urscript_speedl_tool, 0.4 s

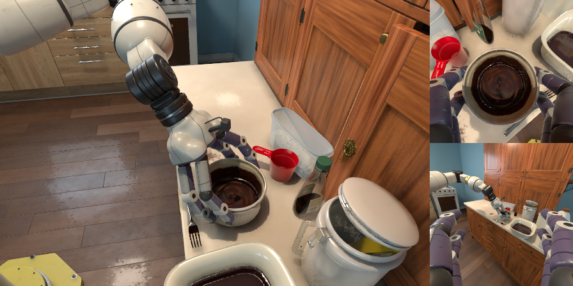R -387 294 -4, 62 11 78, 78 -11 -61, 202, tips 29 -117 235, 29 116 235, -29 116 235, -29 -116 235. L 51 575 453, 55 80 -26, -43 0 -90, 152, tips 30 88 234, 29 -90 235, -29 -87 235, -29 85 235. Camera 631, 1 67 74, 100 -1 0

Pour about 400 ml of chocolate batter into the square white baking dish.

speedl(in_tool([0.000, 0.000, 0.000, 0.00, 0.00, 0.00]), a=5) # right
rq_move(0) # right
set_thumb([0.000, 0.000, 0.000]) # right
set_index([0.000, 0.000, 0.000]) # right
set_middle([0.000, 0.000, 0.000]) # right
set_ring([0.000, 0.000, 0.000]) # right
speedl(in_tool([-0.001, 0.000, 0.003, 0.00, 0.00, 0.00]), a=5) # left
rq_move(81) # left
set_thumb([0.000, 0.018, 0.002]) # left
set_index([0.000, -0.025, 0.006]) # left
set_middle([0.000, -0.025, 0.006]) # left
set_ring([0.000, 0.024, 0.006]) # left
